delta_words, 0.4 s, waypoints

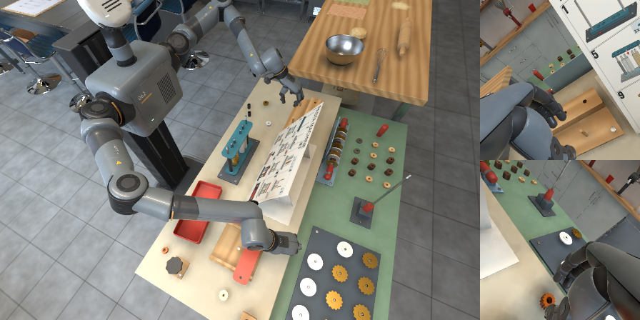R 113 815 154, 0 100 1, 100 0 -6, 34, tips 17 21 124, 26 72 125, 6 72 125, -13 40 67. L 198 724 773, 0 100 0, -95 0 31, 37, tips 17 -20 124, 26 -74 124, 6 -74 124, -13 -41 67. Base. Camera 857, -4 85 53, 100 5 0

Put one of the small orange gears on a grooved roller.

R left 1 down 21 tipnear 1 close 11t500506500i499492500m500493500r500500500 L right 0 tipaway 0 open 1t500500500i500500500m500500500r500500500 B500500500
